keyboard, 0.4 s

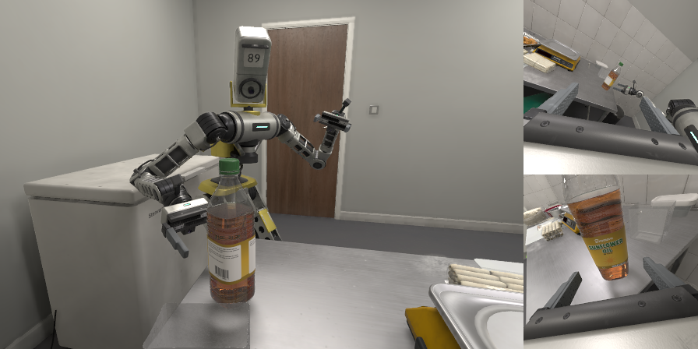R -116 265 508, 65 36 -66, -71 0 -70, 110. L 264 23 978, -38 11 -92, -89 -31 33, 110. Camera 355, 0 22 98, 100 0 0

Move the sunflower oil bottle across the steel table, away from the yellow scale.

R> a7 r4 w7
